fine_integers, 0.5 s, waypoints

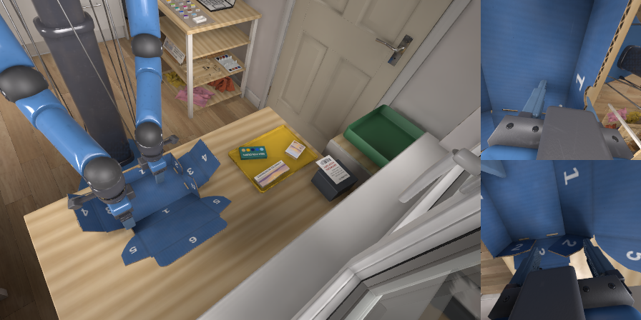R 536 -117 83, -4 0 -100, 100 0 -4, 81. L 417 36 16, -6 0 -100, -100 0 6, 52. Base. Camera 953 -127 834, -41 45 -79, 60 79 14
53618,-11746,8297,-22029,-21969,388,8131,41726,3634,1640,21863,-21954,-687,5154,0,0,0

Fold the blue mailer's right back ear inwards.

48472,-11815,7898,-21491,-21396,1650,8076,41677,3720,665,21726,-21789,-1012,5205,1,0,0
